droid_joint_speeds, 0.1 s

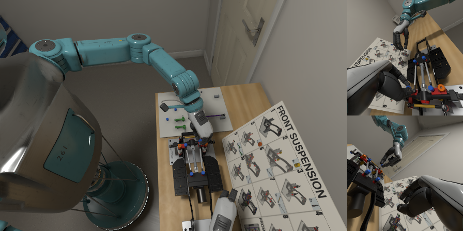R joints 49 19 -13 71 82 -68 -66, 631 -145 145, 35 45 -82, 29 79 55, 12, tips 15 33 124, 21 60 125, 4 60 125. L joints 82 30 -76 89 75 -57 5, 560 55 141, 1 -3 -100, -62 79 -3, 0, tips 15 -36 124, 16 -57 126, 7 -45 63. Torso joints 323. Base. Camera 507 -228 732, -7 55 -83, 100 4 -6

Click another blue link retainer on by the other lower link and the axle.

[0.00, 0.00, 0.00, 0.00, 0.00, 0.00, 0.00, 0.88, 0.000, 0.000, 0.000, 0.000, 0.000, 0.000, 0.000, 0.000, 0.000, -0.04, -0.01, -0.01, -0.02, -0.03, 0.04, -0.02, 1.00, 0.000, 0.028, 0.014, -0.006, -0.029, 0.013, 0.000, 0.000, 0.000, 0.000, 0.000, 0.000, 0.00]
